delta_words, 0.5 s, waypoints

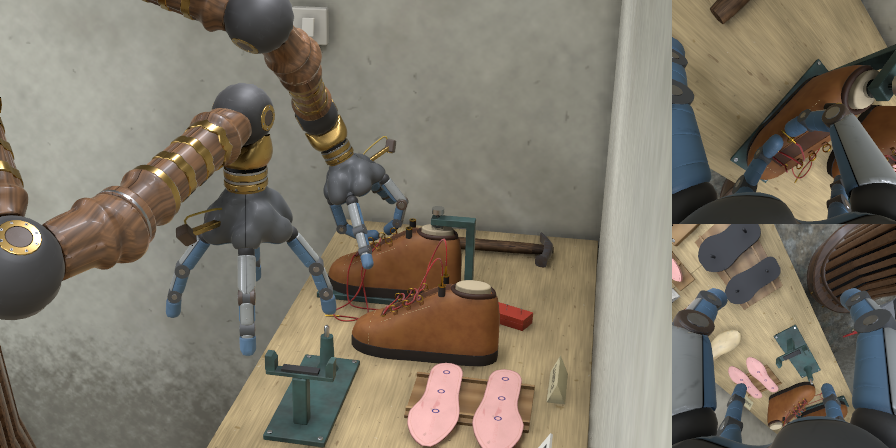R -127 716 1389, 0 100 0, -3 0 100, 195, tips 0 -110 179, 109 0 179, 0 109 179, -109 0 179. L 86 881 2005, 46 89 -6, 86 -46 -21, 12, tips 0 16 163, 146 0 158, 0 -16 163, -140 0 163. Base. Camera 1790, 0 39 92, 100 1 0

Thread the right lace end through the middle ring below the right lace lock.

R right 0t500500500i500500500m500500500r500500500 L right 0 close 12t500490500i500500500m500509500r494500495 B500500500
